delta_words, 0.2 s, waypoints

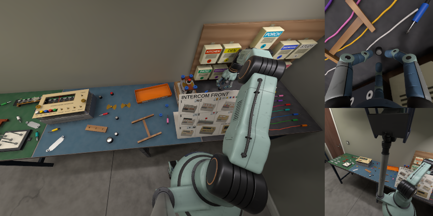R 482 664 593, 0 100 -1, -49 1 87, 32, tips 0 -24 146, 21 12 146, -21 12 147. Base. Head -5 60. Camera 713, 0 87 50, 100 0 0

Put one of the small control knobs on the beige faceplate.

R down 7t500500500i500500500m500500500 B500500500 E499499
